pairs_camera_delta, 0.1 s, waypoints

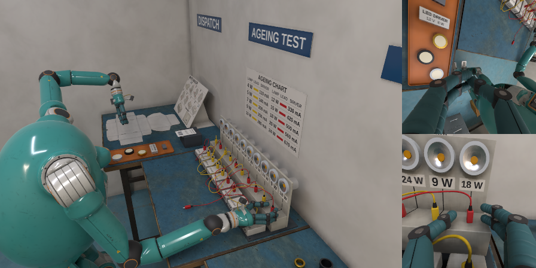R 264 285 1062, 94 -17 29, 33 29 -90, 45, tips 0 -32 145, 12 30 146, -12 30 147. L -405 -67 1480, 27 96 -2, 40 -13 -91, 0, tips 0 5 144, 12 -3 146, -12 -3 146. Base. Camera 824, -3 -89 -45

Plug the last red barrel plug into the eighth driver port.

R: position x=-6 y=-2 z=-4 rotation rx=-0.7 ry=-0.5 rz=-0.3 grip=+1 thumb thumb_x=+0 thumb_y=+0 thumb_z=+0 index index_x=+0 index_y=+1 index_z=+0 middle middle_x=+0 middle_y=+2 middle_z=+0 | L: position x=+0 y=+0 z=+0 rotation rx=+0.3 ry=+0.3 rz=-0.3 grip=+1 thumb thumb_x=+0 thumb_y=-1 thumb_z=+0 index index_x=+0 index_y=+0 index_z=+0 middle middle_x=+0 middle_y=+0 middle_z=-1 | base forward=+0 left=+0 turn_left=+0.0
